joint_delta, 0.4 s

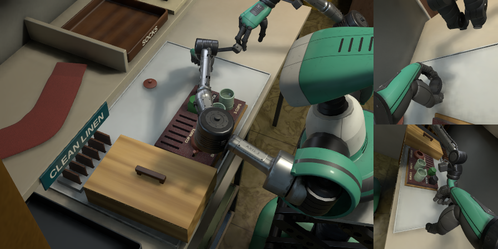R joints -7 80 60 121 117 -89 -23, 412 -322 958, 0 0 -100, 58 82 0, 62, tips 15 8 124, 24 85 125, 6 85 125, -10 40 66, -22 39 59. L joints 117 -6 -92 66 93 -54 9, 547 -245 847, 0 -1 -100, -42 91 -1, 35, tips 15 -22 124, 24 -72 125, 6 -71 125, -10 -40 60, -21 -40 54. Torso joints 102. Base. Camera 202 840 1866, 24 -61 -76, -93 -36 0

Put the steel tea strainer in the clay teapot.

R498499498500499501499501t500500500i500500500m500499500r500500500l500500500 L558631535667503456546497t500498500i500501500m500502499r499499501l500500501 T501 B500500500
